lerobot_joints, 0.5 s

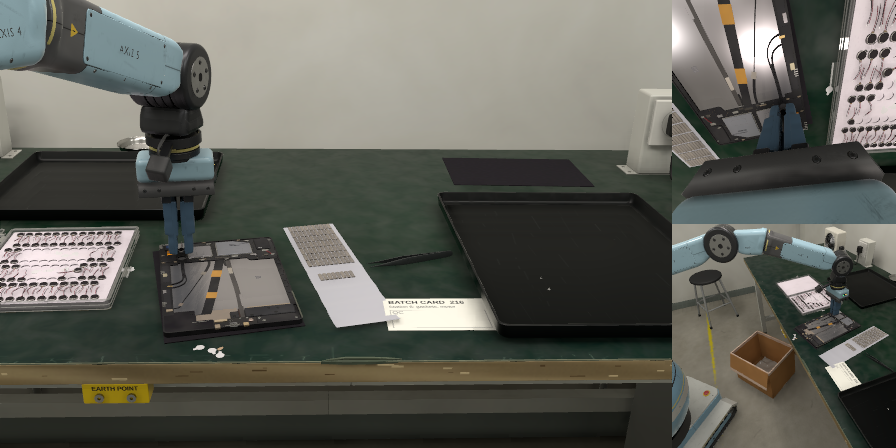R joints 58 71 -7 39 7 71 -25, 620 -791 29, 0 0 -100, 60 80 0, 9. Camera -152 -255 436, 62 -68 -38, -73 -68 2
{"j1.pos": 57.7, "j2.pos": 71.0, "j3.pos": -6.8, "j4.pos": 38.8, "j5.pos": 6.7, "j6.pos": 70.5, "j7.pos": -25.4, "grip.pos": 9}

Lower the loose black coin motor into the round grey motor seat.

{"j1.pos": 57.7, "j2.pos": 71.5, "j3.pos": -6.7, "j4.pos": 38.9, "j5.pos": 6.7, "j6.pos": 69.9, "j7.pos": -25.4, "grip.pos": 8}
